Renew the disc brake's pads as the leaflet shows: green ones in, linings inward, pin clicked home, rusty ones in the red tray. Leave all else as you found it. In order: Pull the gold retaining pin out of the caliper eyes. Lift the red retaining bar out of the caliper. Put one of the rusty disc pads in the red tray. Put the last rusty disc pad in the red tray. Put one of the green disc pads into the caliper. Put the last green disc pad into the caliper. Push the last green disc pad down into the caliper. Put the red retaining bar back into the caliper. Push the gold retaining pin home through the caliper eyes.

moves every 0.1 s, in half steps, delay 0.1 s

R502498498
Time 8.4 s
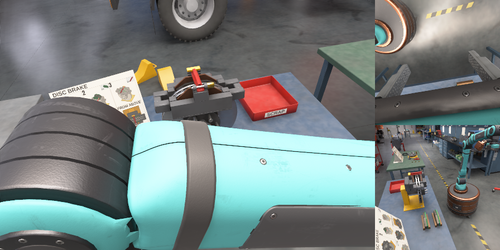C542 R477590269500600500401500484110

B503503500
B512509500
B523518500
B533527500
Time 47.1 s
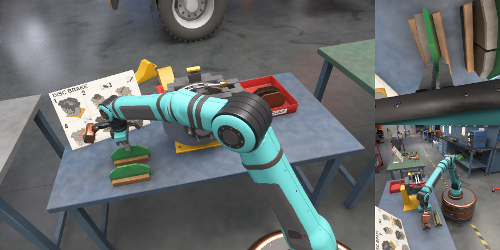C542 R413696430500600500516500401008

R502492500
R502468500
R502434498
R504386498
R504346498
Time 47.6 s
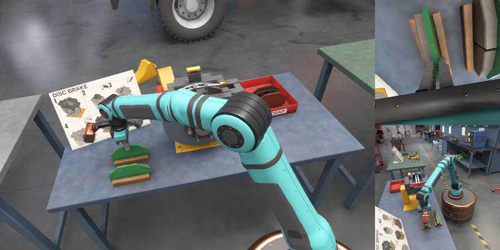C542 R413692431501600499516499401008

R506316499
R510310501
R516308502
R524312500
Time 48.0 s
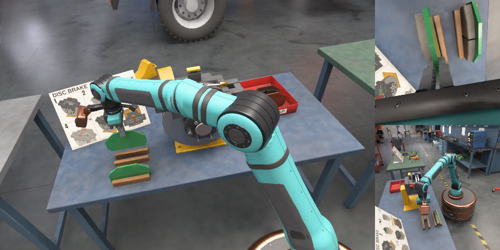C542 R414662431501600499516499401008

R530314501
R538316502
R548318503
R560322504
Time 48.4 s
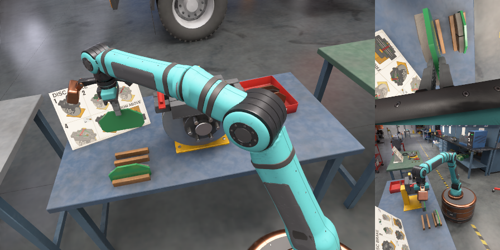C542 R419638431501600499516499401008

R574328505
R586334507
R600346506
R614358507
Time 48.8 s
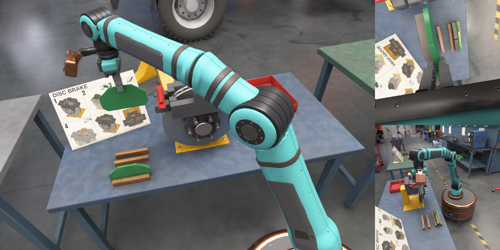C542 R430612432501600499516499401008

R630374507
R646390511
R658412512
R666432513
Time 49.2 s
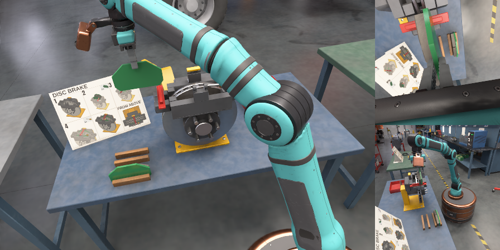C542 R454593434500600499516499401008

R672458511
R672478511
R664498510
R650510509
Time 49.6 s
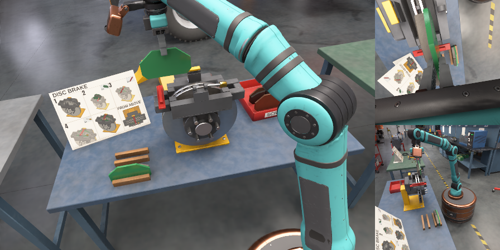C542 R477589437500600499516499401008

R620516506
R588514503
R552506501
hold
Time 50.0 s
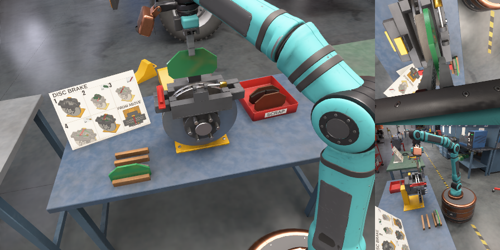C542 R496594438500600499516499401008

hold
hold
hold
hold
hold
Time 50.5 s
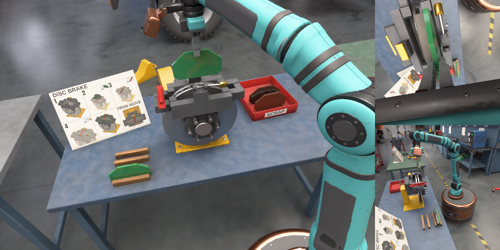C542 R498594438500600499516499401008

R504488496502500500500
hold
hold
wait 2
R502522498
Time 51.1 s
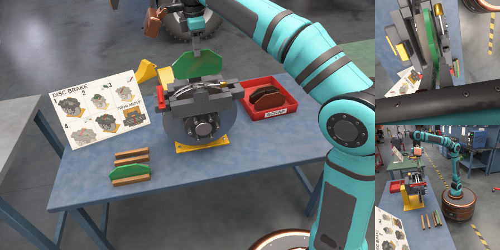C542 R498594438500600500516500401008

R502558498
R502588498
R504598498
R504590498
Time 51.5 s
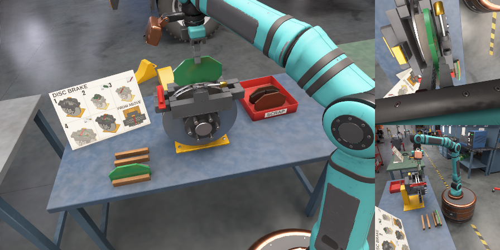C542 R498605438500600500516500401008

R504576500
R502560502
R502548504
R502542502
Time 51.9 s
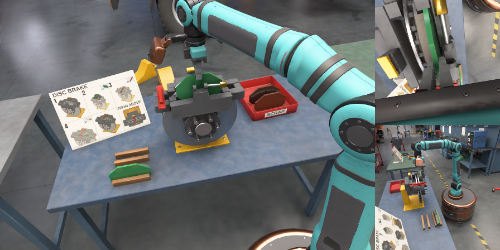C542 R498619439500600500516500401008

R502540502
R502538502
R502532502
R502518502
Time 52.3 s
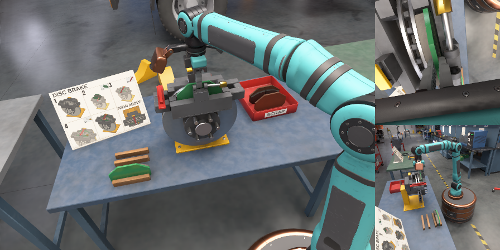C542 R498628439500600499516499401008

hold
hold
hold
R502502502502500502510
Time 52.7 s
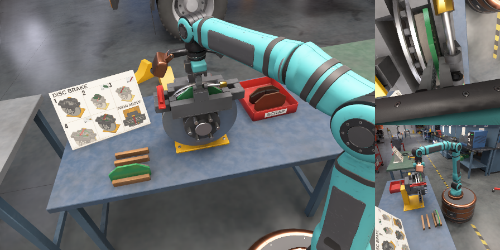C542 R498630439501600500516499401008

R502502502502500502505
hold
hold
R502482498
